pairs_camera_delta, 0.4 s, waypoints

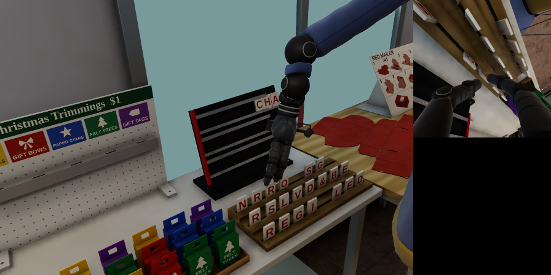R 195 104 972, -20 95 25, -14 22 -96, 31, tips 0 -12 176, 15 19 178, -15 63 178. Camera 627, -9 -90 -43

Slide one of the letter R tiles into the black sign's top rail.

position x=+4 y=+22 z=+9 rotation rx=-0.2 ry=+0.2 rz=-0.1 grip=-1 thumb thumb_x=+0 thumb_y=+0 thumb_z=+1 index index_x=+0 index_y=+0 index_z=+0 middle middle_x=+0 middle_y=+0 middle_z=+0
